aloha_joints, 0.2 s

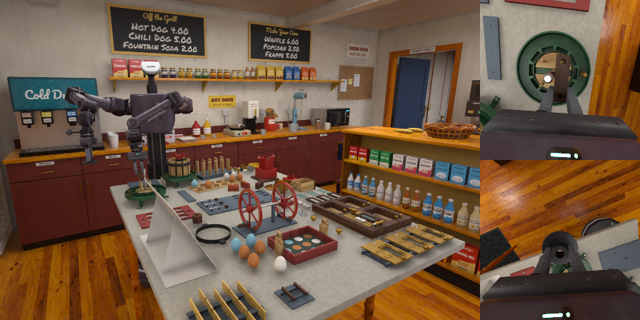R joints 116 49 -124 85 -77 17 -145, 538 -340 282, 0 0 -100, -100 3 0, 33. L joints 101 -13 -121 76 -62 8 16, 478 -96 173, 17 5 -98, 26 -97 0, 23. Torso joints 856. Base. Camera 2260 65 621, -95 24 -22, 25 97 -1
[1.770, -0.229, -2.116, 1.334, -1.082, 0.147, 0.276, 0.21, 2.019, 0.849, -2.161, 1.481, -1.350, 0.305, -2.527, 0.30, 0.856, 0.000, 0.000, 0.000]

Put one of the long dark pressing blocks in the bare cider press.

[1.751, -0.242, -2.130, 1.306, -1.072, 0.144, 0.265, 0.00, 2.021, 0.849, -2.160, 1.482, -1.352, 0.306, -2.527, 0.00, 0.856, 0.000, 0.000, 0.000]
